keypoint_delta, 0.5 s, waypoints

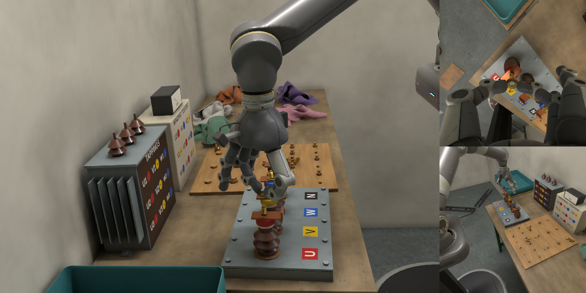R 43 406 797, -2 100 -1, -55 0 83, 16, tips 0 -22 158, 30 95 176, 0 18 160, -30 98 175. Camera 573, -4 35 94, 99 10 0

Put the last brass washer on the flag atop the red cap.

R499510498491500510507500486t500505498i500500500m500492496r500500500
